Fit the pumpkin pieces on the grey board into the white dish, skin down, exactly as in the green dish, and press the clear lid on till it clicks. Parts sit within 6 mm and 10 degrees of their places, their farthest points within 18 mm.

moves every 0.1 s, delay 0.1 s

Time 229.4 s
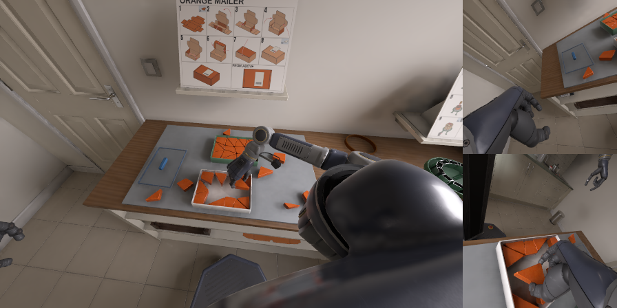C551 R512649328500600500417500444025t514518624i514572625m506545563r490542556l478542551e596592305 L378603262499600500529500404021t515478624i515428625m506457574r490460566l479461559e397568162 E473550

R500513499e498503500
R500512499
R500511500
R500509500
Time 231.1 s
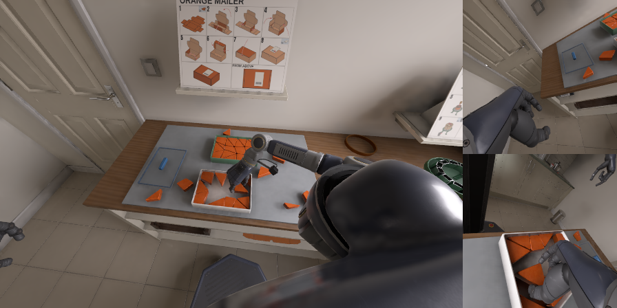C551 R511657328500600500417500444033t514513624i514578625m506544564r490541557l478542552e595596304 L378603262499600500529500404021t515478624i515428625m506457574r490460566l479461559e397568162 E473550

Rm500499509r500499508l501498505
Rm500500506r500499506l500499504
R500499500m500501504
R500494500r500500502l500500502
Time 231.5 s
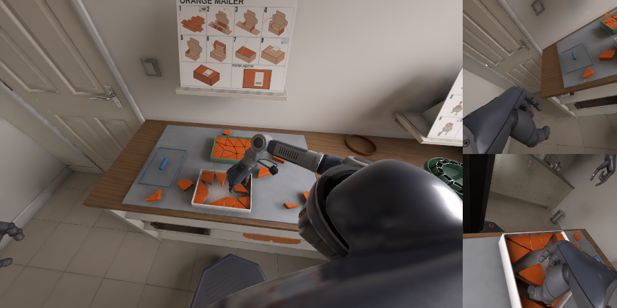C551 R511657328500600500417500444033t515513624i515580625m506543573r490540564l478540556e594596304 L378603262499600500529500404021t515478624i515428625m506457574r490460566l479461559e396568162 E473550

R501488499501500500500
R503486497503500497500m500500501r500500501l500500502
R504487497505500493500
R505491495507500490500
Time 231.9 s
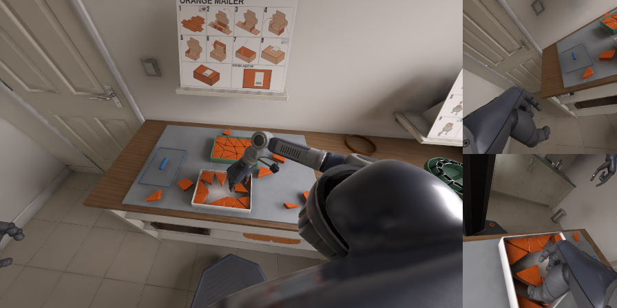C551 R512652327505600504417506444034t515513624i515580625m506544574r490540566l478540558e596592305 L378603262499600500529500404021t515478624i515428625m506457574r490460566l479461559e396568162 E473550

R506495494509500487500l501500501e499479514
R506496494509500486500e496478517
R506497494509500486500e493481517
R506501494508500488500
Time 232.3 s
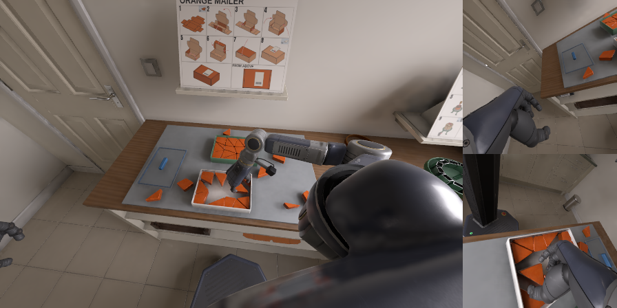C551 R515650326523596515420527446034t515513624i515580625m506544574r490540566l479540559e595586310 L378603263499600500529500404021t515478624i515428625m506457574r490460566l479461559e396568162 E473550

R505504496507500491500
R504509499504500495500
R504512504
R504509509
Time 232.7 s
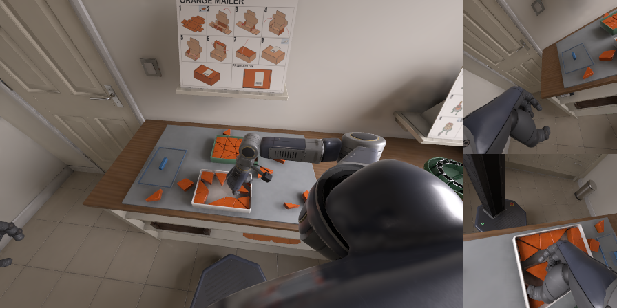C551 R518654326534591523424541449034t515513624i515580625m506544574r490540566l479540559e592583314 L378603262499600500529500404021t515478624i515428625m506457574r490460566l479461559e397568162 E473550

R505503512
R505499512
R504499510
R503500507
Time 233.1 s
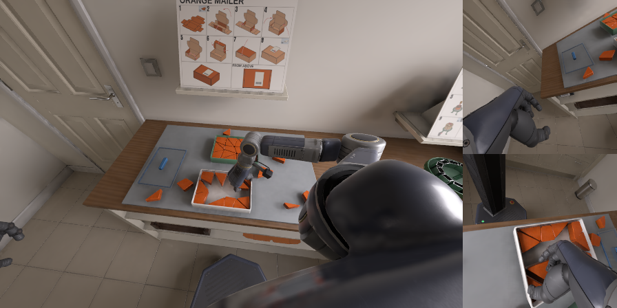C551 R519654330533591523424540449034t515513624i515580625m506544574r490540566l479540559e592583314 L378603262499600500529500404021t515478624i515428625m506457574r490460566l479461559e396568162 E473550

R502500504
hold
R501499500
R500497498
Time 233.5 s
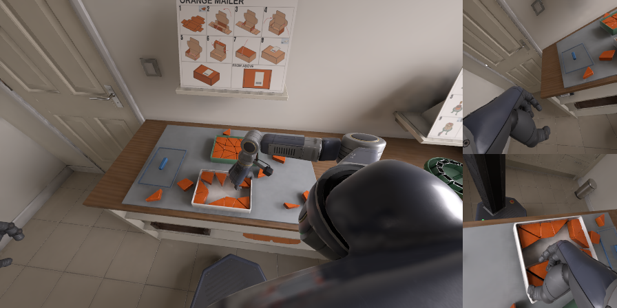C551 R520654332533591523424540449034t515513624i515580625m506544574r490540566l479540559e592583314 L378603262499600500529500404021t515478624i515428625m506457574r490460566l479461559e397568162 E473550

R500493496
R499485495
R499478494e500487504
R499478494
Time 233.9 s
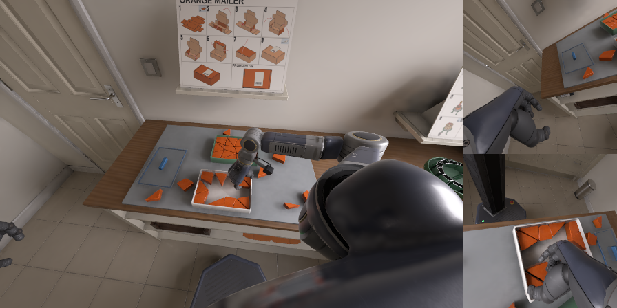C551 R519650331533591523424540449034t515513624i515580625m506544574r490540566l479540559e593581314 L378603262499600500529500404021t515478624i515428625m506457574r490460566l479461559e397568162 E473550

R499483495
R500491497
hold
hold
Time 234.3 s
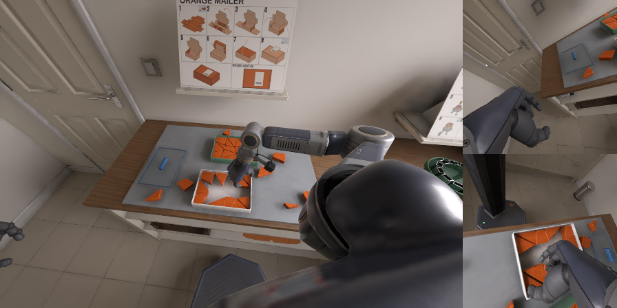C551 R519644329533591523424540449034t515513624i515580625m506544574r490540566l479540559e593577315 L378603262499600500529500404021t515478624i515428625m506457574r490460566l479461559e397568162 E473550

hold
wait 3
R499499505500502501500t500494500i500506500
R498499513501504503500
R496500525502506505500
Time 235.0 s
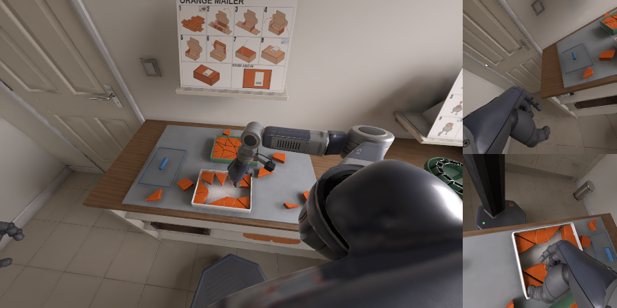C551 R518644330533592522423540450035t515512624i515581625m506544574r490540566l479540559e593578315 L378603262499600500529500404021t515478624i515428625m506457574r490460566l479461559e397568162 E473550

R494500535503508507500
R492499540503510508500e497506501
R492499541504511508500e496505502
R492499542505511508500e494506503
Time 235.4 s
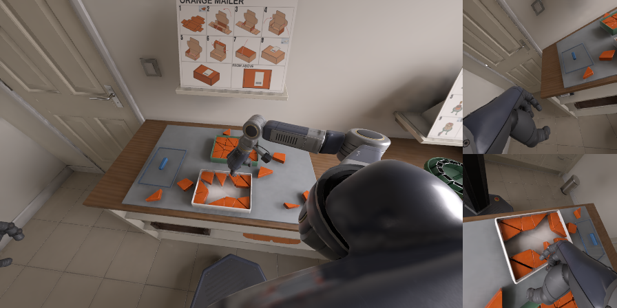C551 R515644344527594522414534461042t515508624i515586625m506544574r490540566l479540559e592580315 L378603262499600500529500404021t515478624i515428625m506457574r490460566l479461559e396568162 E473550

R492499542506511508500e493507503
R492500541507511508500e493507503
R492500539508511508500e493507503
R492499537509511507500e493506503
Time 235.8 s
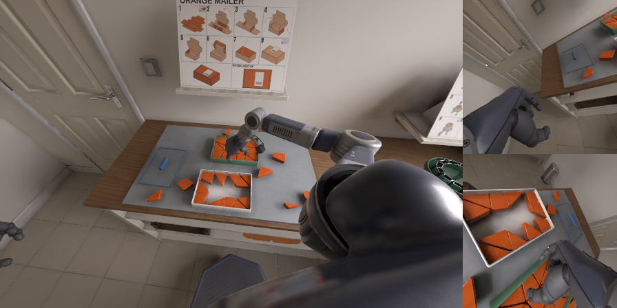C551 R511644365519594526405525481042t515508624i515586625m506544574r490540566l479540559e589584317 L378603262499600500529500404021t515478624i515428625m506457574r490460566l479461559e397568162 E473550

R493499536510510506500
R493500535511510506500
R492500535511510506500
R492500536511511506500
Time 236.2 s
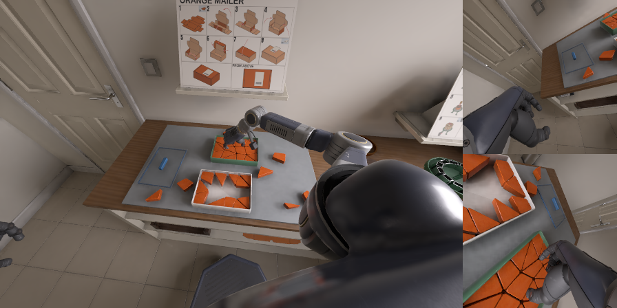C551 R508644382516591537401517500042t515508624i515586625m506544574r490540566l479540559e585587318 L378603262499600500529500404021t515478624i515428625m506457574r490460566l479461559e397568162 E473550

R492500537512511506500e488506505
R492500538513511506500e487504506
R491500538512511506500
R491501538511512505500
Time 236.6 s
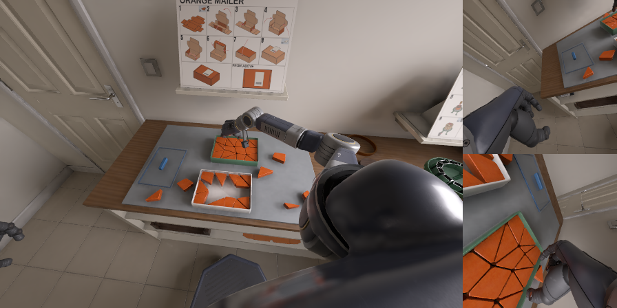C551 R504644400516585550402507519042t515508624i515586625m506544574r490540566l479540559e579589321 L378603262499600500529500404021t515478624i515428625m506457574r490460566l479461559e397568162 E473550

R491503538509512505500
R491506535504511505500
R493509531499510504500
R496509523496507503500
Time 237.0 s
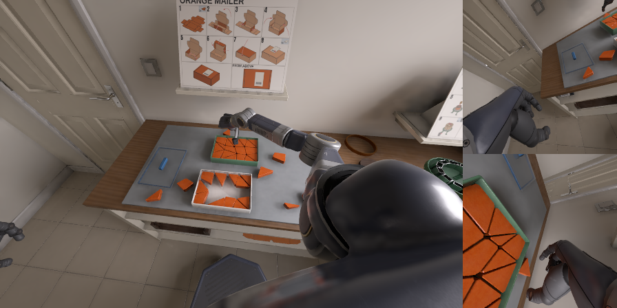C551 R501646414518582555406499534042t515508624i515586625m506544574r490540566l479540559e570592324 L378603262499600500529500404021t515478624i515428625m506457574r490460566l479461559e397568162 E473550

R497506514496504502500
R499502505498502501500
hold
hold
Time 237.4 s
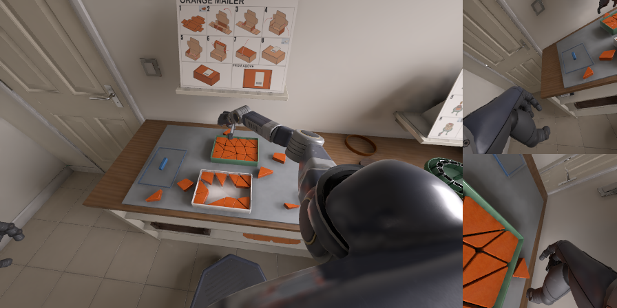C551 R500649421520585549409498541042t515508624i515586625m506544574r490540566l479540559e561591327 L379603262499600500529500404021t515478624i515428625m506457574r490460566l479461559e397568161 E473550

R501500499
hold
hold
hold
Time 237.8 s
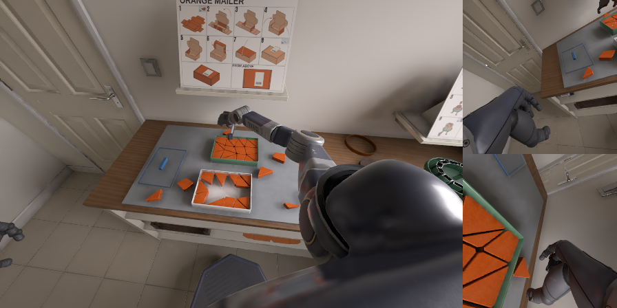C551 R500649421520585549409497541042t515508624i515586625m506544574r490540566l479540559e561591327 L379603262499600500529500404021t515478624i515428625m506457574r490460566l479461559e397568161 E473550

hold
hold
R501505499498500501500t500505500i500496500
R500512499495500501500t500506500i500495500
R500518498494500501500i500495500
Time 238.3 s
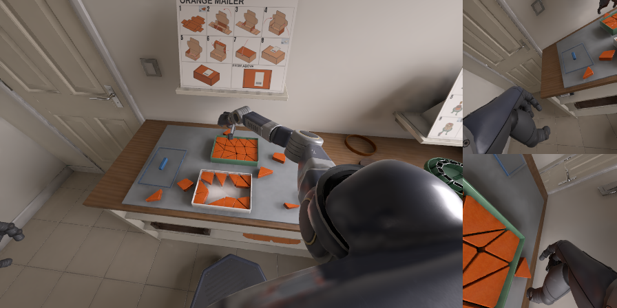C551 R500651421519586547409498541039t515510624i515584625m506544574r490540566l479540559e560591327 L378603262499600500529500404021t515478624i515428625m506457574r490460566l479461559e397568161 E473550

R500519499495499500500t500504500i500495500
R500515499497500500500t500503500i500495500
R500508499t500503500i500495500
R502503499t500503500i500495500
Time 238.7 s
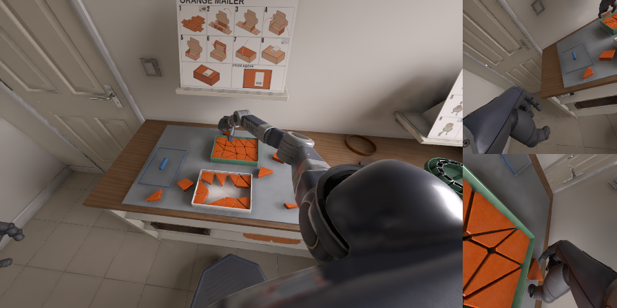C551 R499658421519589541409500541030t515515624i515577625m506544574r490540566l479540559e554594327 L379603262499600500529500404021t515478624i515428625m506457574r490460566l479461559e397568161 E473550

R501500498t500504500i500495500
Rt500504500i500495500
Rt500504500i500495500
Rt500504500i500495500
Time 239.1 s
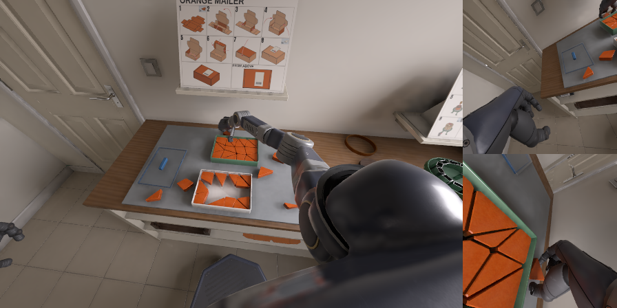C551 R499659421519589542409500541024t515519624i515572626m506544574r490540566l479540559e554594327 L379603262499600500529500404021t515478624i515428625m506457574r490460566l479461559e397568161 E473550

Rt500504500i500495500
Rt500505500i500495500
Rt500501500i500498500
Rt501505499i501494499m500500499r500500499l500500499
R501498499t501509498i501490497m500500497r500500497l500500497
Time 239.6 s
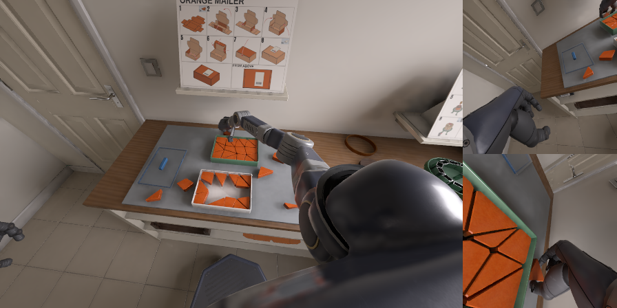C551 R499659421519589542409500541019t515522625i515568626m506544574r490540566l479540559e554594327 L379603262499600500529500404021t515478624i515428625m506457574r490460566l479461559e397568161 E473550

R501494499t501511498i501489497e502495502
R501487499501500500500t500512498i501488497m500500497r500500497e507492503
R501477499506500500500m500500497r500500497l501500498
R501471498511500499500m500500497l501501498
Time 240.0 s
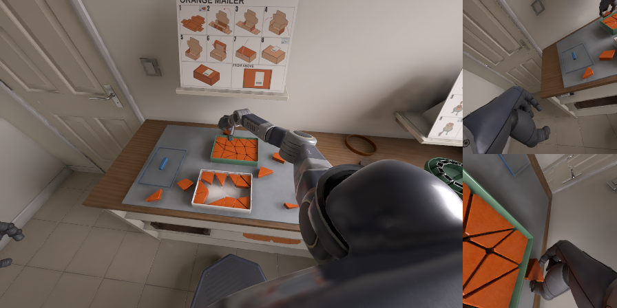C551 R499653421519587545409499541017t515523625i515566625m507544570r490540562l479540556e559591328 L379602262499600500529500404021t515478624i515428625m506457574r490460566l479461559e397568161 E473550

R501474497511500499500t501512497m500500497r500500497l500501498
R500480497509500499500i502488497m500500497r500500497l500500498
R500489498m500500497l500500498
R500496499502500500500m500500497r500501498l500501498
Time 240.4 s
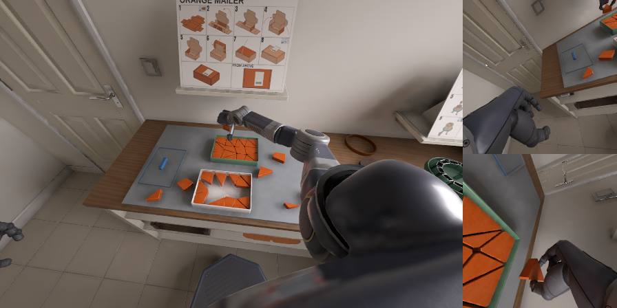C551 R499644421520581556409495541017t515523624i515566625m507544567r491540559l479540554e564590327 L378602262499600500529500404021t515478624i515428625m506457574r490460566l479461559e397568161 E473550

hold
R501500499m500501497r499501499l500501498
hold
R502499493502499499500r499501499
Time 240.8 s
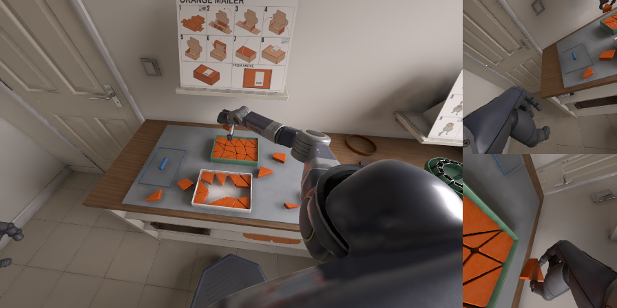C551 R499644421520580556409495541017t515523624i515566625m507545563r490541557l478542551e565590326 L378602262499600500529500404021t515478624i515428625m506457574r490460566l479461559e397568161 E473550

R501498486503498499500
R501498474503496500500e519506490
R501498463501494500500r500502499
R502498455498493500500
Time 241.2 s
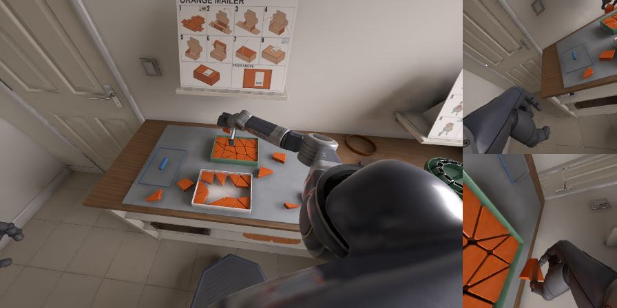C551 R499644411518578560406494535017t515523624i515566625m507545563r490542556l478542551e574593322 L379603262499600500529500404021t515478624i515428625m506457574r490460566l479461559e397568161 E473550

R502499451495492500500
R502499450494492500500
R501499450493492500500e523498486
R501500449493492500500e521497487
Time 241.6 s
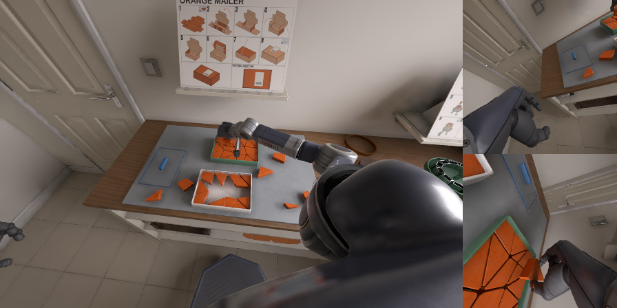C551 R499644389510582556403496524017t515523624i515566625m507545563r490543556l478542551e584595314 L378603262499600500529500404021t515478624i515428625m506457574r490460566l479461559e397568162 E473550

R502500449494492499500e520499485
R502500449496492499500e518500484
R501500449496492500500
R501500449496492500500
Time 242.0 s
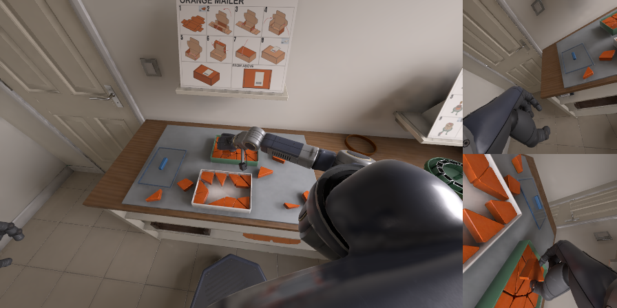C551 R499644367504585552401497512017t515523624i515566625m507545563r490543556l478542551e593595307 L378603262499600500529500404021t515478624i515428625m506457574r490460566l479461559e397568162 E473550

R502500449497492499500
R502500450497492499500
R501500450496492499500
R501501451497492499500
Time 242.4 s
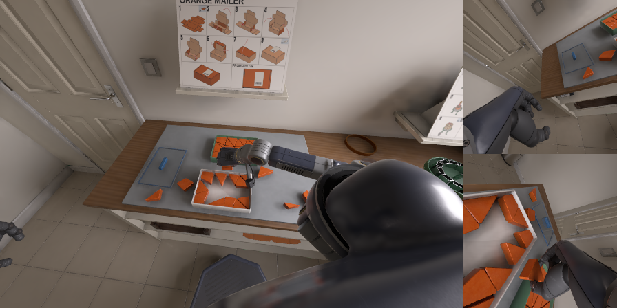C551 R499644348500587549400499502017t515523624i515566625m507545563r490543556l478542551e598596300 L378603262499600500529500404021t515478624i515428625m506457574r490460566l479461559e396568162 E473550

R501501455497493499500
R501501466498495499500
R501501479498496499500
R501501490
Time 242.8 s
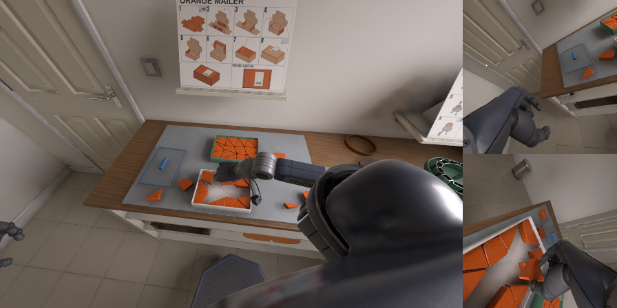C550 R499644331496589545400500492017t515523624i515566625m507545563r490543556l478542551e602596294 L378603263499600500529500404021t515478624i515428625m506457574r490460566l479461559e396568162 E473550

hold
hold
hold
hold
hold
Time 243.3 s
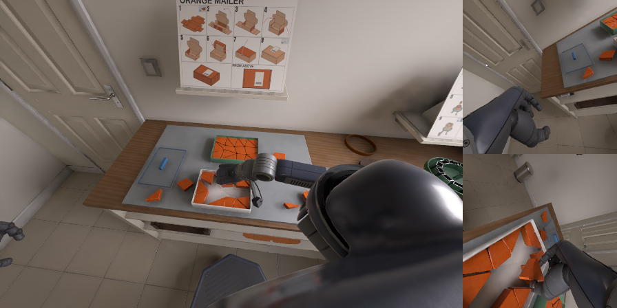C551 R499645330496589545400500492017t515523624i515566625m507545563r490543556l478542551e602596294 L378603263499600500529500404021t515478624i515428625m506457574r490460566l479461559e396568162 E473550

hold
R500504499
R500508499
R501512499
R501515499
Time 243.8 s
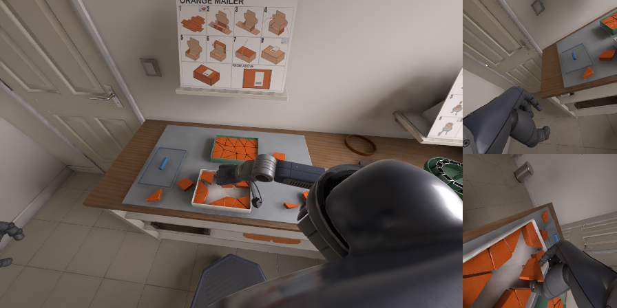C551 R499647330496589545400500492017t515523624i515566625m507545563r490543556l478542551e601598293 L378603263499600500529500404021t515478624i515428625m506457574r490460566l479461559e396568162 E473550

R500515499
R501514499
R501512499
R501511499
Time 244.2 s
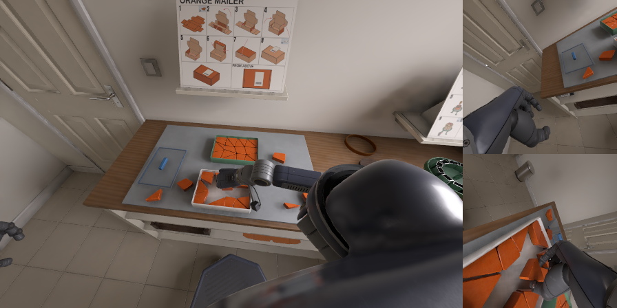C551 R499654330496589545400500492017t515523624i515566625m507545563r490543556l478542551e601600291 L378603263499600500529500404021t515478624i515428625m506457574r490460566l479461559e396568162 E473550

R501509500
R501506500
R500502499
hold
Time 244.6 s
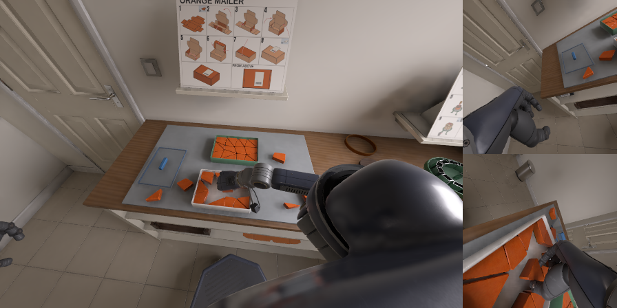C551 R499657330496589545400500492017t515523624i515566625m507545563r490543556l478542551e600601291 L378603263499600500529500404021t515478624i515428625m506457574r490460566l479461559e396568162 E473550

hold
R501499499501501500500
hold
R501500499500500500500
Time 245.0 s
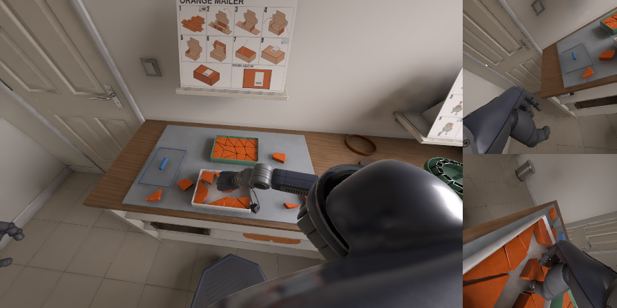C551 R498657330497589545400500493017t515523624i515566625m507545563r490543556l478542551e600602290 L378603263499600500529500404021t515478624i515428625m506457574r490460566l479461559e396568162 E473550

hold
hold
Rt500509499i501490498
Rt500503499i500497499
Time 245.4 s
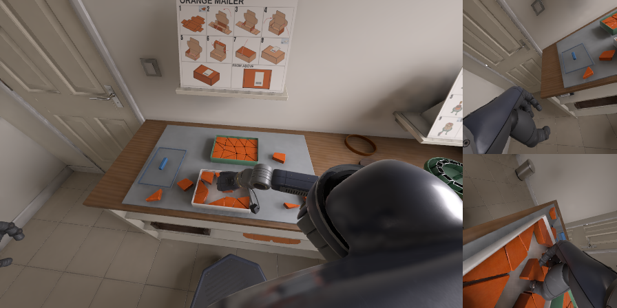C551 R498657330497589545400500492017t515523624i515566625m507545563r490543556l478542551e600602290 L378603263499600500529500404021t515478624i515428625m506457574r490460566l479461559e396568162 E473550

Rt500499500i500501500
Rt500498500i500502500
Rt500497500i500503500
Rt500496500i500504500
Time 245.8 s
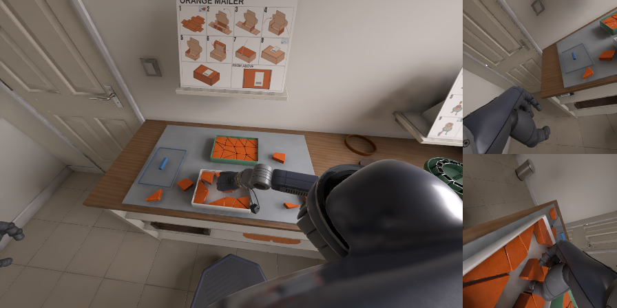C551 R499657330497589545400500492021t515521624i515568626m507545563r490543556l478542551e600602290 L378603263499600500529500404021t515478624i515428625m506457574r490460566l479461559e396568162 E473550

Ri500506500m500499505r500498504l500499504
Rt500499500m500499506r500499503l500499503
Rm500500506r500498507l501498506
Rm500500506r500499504l500500503
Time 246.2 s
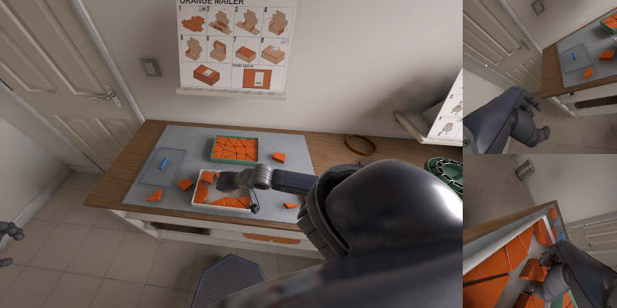C551 R499657330497589545400500492026t515518624i515574626m507544568r490542559l478541554e600602290 L378603263499600500529500404021t515478624i515428625m506457574r490460566l479461559e396568162 E473550

R501498500m499500505r500500504l500500503
R501492500m499499504r500500502l500500502
R501487498m500500502r500500502
R502486494501500495500r500500502
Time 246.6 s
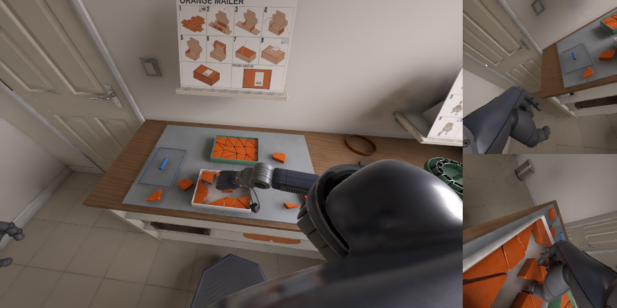C551 R499654330497589545400500492026t515519624i515575626m506543573r490541564l478540558e601600291 L378603263499600500529500404021t515478624i515428625m506457574r490460566l479461559e396568162 E473550

R505489490501500489500m500500501r500500502l500500501
R507492486501500485500r500499501
R509496484501500483500
R509500485502500484500
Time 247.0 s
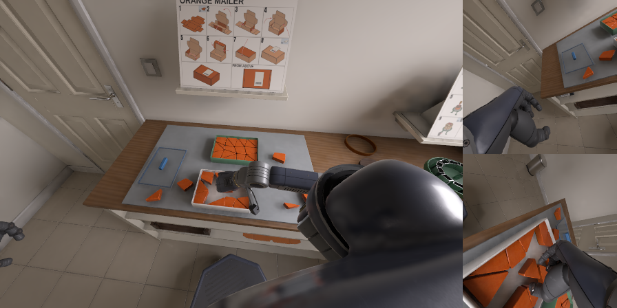C550 R501651325512588546402517492026t515519624i515575626m506543574r490540566l478540559e598601295 L378603263499600500529500404021t515478624i515428625m506457574r490460566l479461559e396568162 E473550

R507504487502500486500l501499501
R505509495501500491500
R503513503
R503509509
